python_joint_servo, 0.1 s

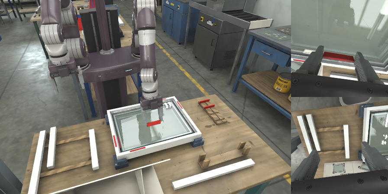R joints 12 -6 17 118 0 51 -12, 333 -246 310, 0 0 -100, 0 100 0, 94. L joints -17 39 8 110 -21 10 33, 477 75 125, 25 -1 -97, 9 100 1, 69. Torso joints 769. Base. Camera 1036 -189 741, -73 30 -61, 39 92 -1
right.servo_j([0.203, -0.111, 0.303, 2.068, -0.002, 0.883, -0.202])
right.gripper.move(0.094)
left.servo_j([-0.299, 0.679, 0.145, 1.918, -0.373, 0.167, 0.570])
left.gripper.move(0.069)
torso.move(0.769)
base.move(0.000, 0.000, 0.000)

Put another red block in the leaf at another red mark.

right.servo_j([0.204, -0.111, 0.302, 2.067, 0.000, 0.885, -0.205])
left.servo_j([-0.455, 0.734, 0.133, 1.835, -0.446, 0.209, 0.785])
left.gripper.move(0.059)
